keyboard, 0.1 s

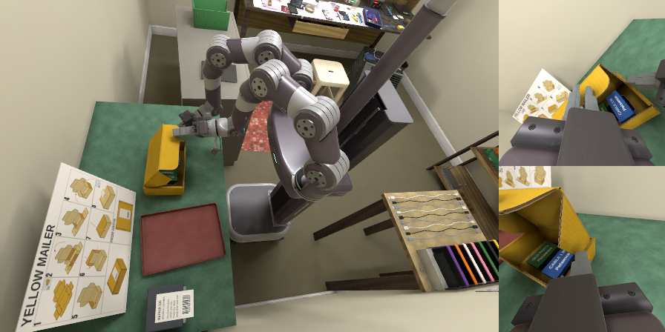R -168 849 606, -76 33 -56, -60 -5 80, 0. L -124 725 528, -96 28 -8, 20 84 51, 11. Base. Camera 946, 18 85 49, 98 -21 0

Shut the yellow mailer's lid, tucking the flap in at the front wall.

R> a1 s5 q1
